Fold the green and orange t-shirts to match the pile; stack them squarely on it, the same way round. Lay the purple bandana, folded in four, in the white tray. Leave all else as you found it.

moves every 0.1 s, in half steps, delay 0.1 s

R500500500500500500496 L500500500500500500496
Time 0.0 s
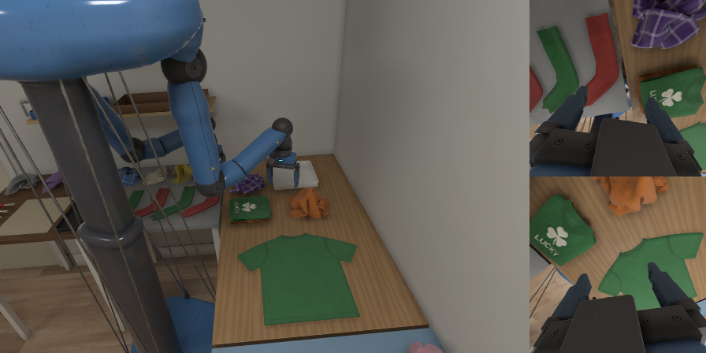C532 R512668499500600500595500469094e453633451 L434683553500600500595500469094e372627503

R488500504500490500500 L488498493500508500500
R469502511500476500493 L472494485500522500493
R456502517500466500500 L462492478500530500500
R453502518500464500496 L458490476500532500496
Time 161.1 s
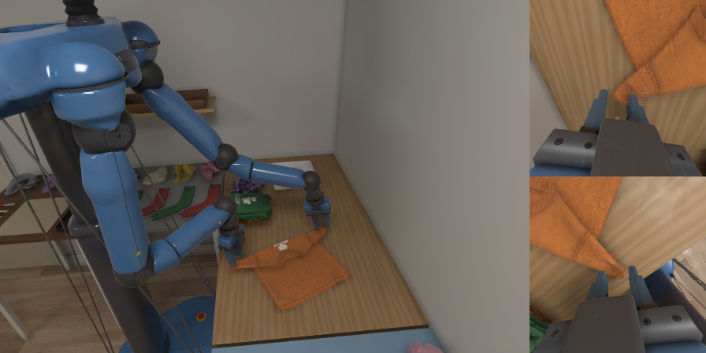C532 R467710442505600499459501409036e413650381 L551710482525597506405523523034e460631489

R541500502498464496500 L477504473504536509500
R546500503498464496500 L476500471505536508500
R547502504498462496500 L473502468505536508500
R549502505498462496500 L474502467503536507500
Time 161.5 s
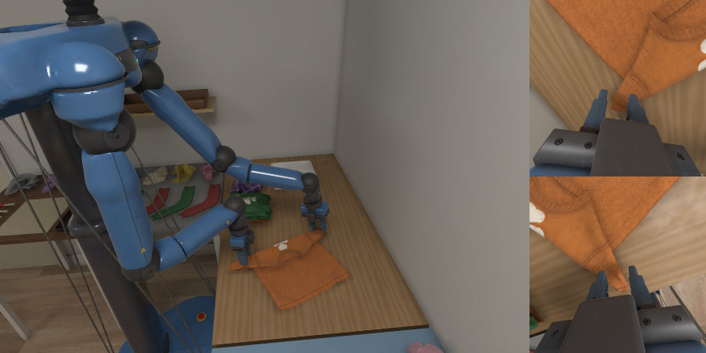C532 R478711442508600499489500401036e417650387 L545710475520598503416515552036e457632486

R553500503499464497500 L470502465502536508500
R556500502499464497500 L469504464504538509500
R559502504498464496500 L468504461505538508500
R563504505498464496503 L466504460505536508500
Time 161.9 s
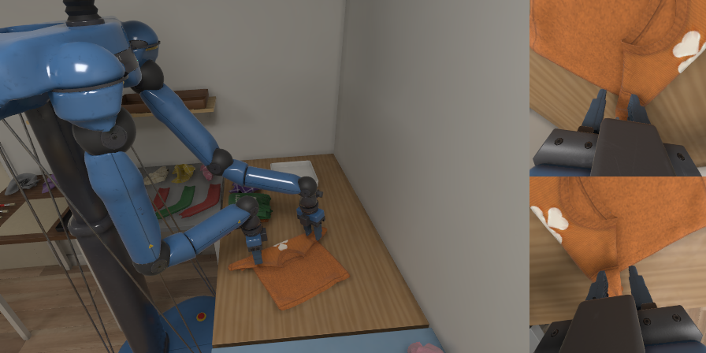C532 R490711443510599501518499402036e423650392 L539711467514599500434509575037e454634484

R564502503498462496500 L465504459505536508500
R562502503498464496500 L465504461503534507500
R538502503499480497500 L477502476501520506500
hold
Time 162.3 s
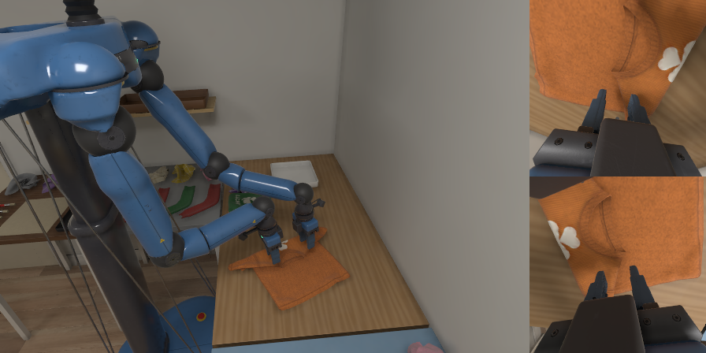C532 R503712444512599502543497410039e431649397 L531712458509600500455504589037e452635481

hold
hold
hold
hold
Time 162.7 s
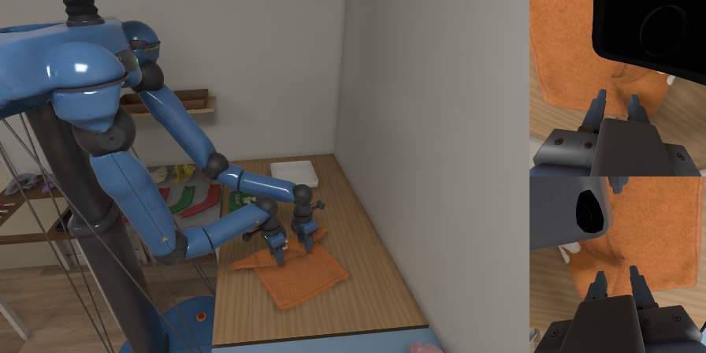C532 R504712444512599503543497410039e431649397 L531712458508600500456503590037e452635481

R500516500 L501516498
R500532500 L501532498500500500503
R503534499 L498534499
R503528499 L498530499
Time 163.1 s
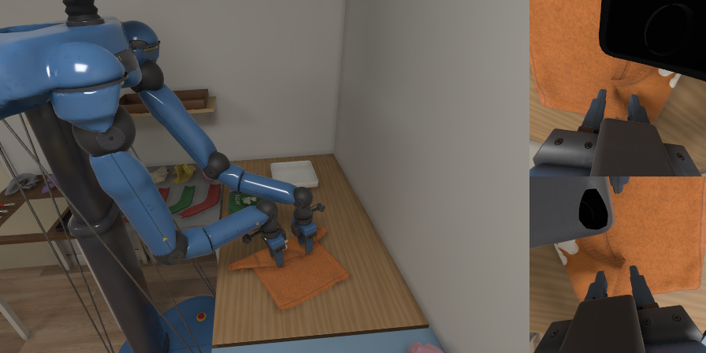C532 R504716444512599502543497410039e431649397 L531715458508600500456503590037e453634480

R500524500500498500500 L500524500
R498520499 L500518500
R500516500 L498516499
R500512500 L498514499
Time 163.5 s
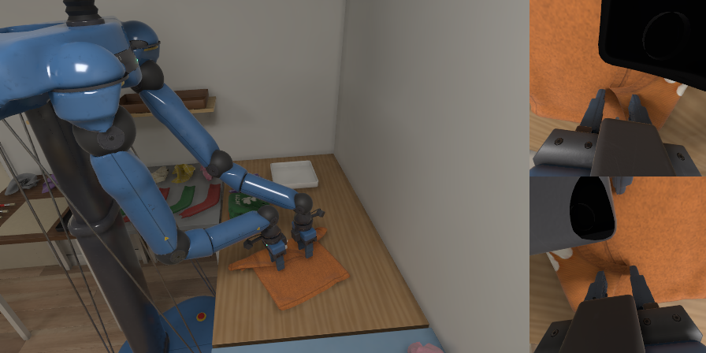C532 R504722444512599502544497410039e432649398 L531722458508600500456503590040e456632479

R500508500 L500510500
R500506500 L502506501
L500502500
hold
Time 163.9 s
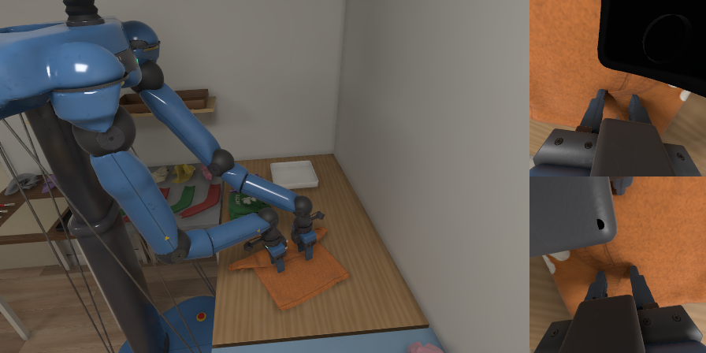C532 R504724444512599503544497410039e432649398 L531724458508600500456503590040e457631479

hold
hold
hold
R500500500500500500497 L500500500500500500496
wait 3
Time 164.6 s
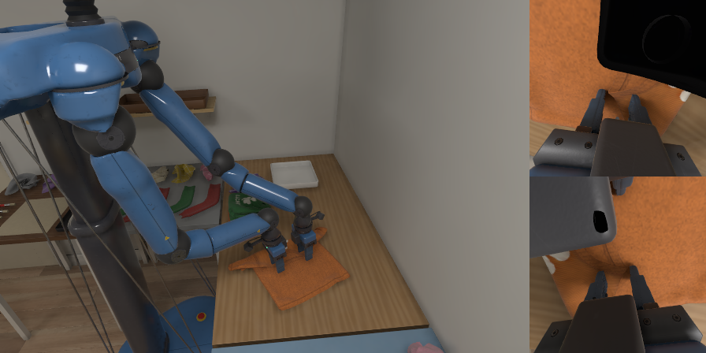C532 R504724444512599503544497410037e432649398 L531724458508600500456503590040e457631479

hold
hold
R499500502500500500496 L499500502
L498500503500500500496
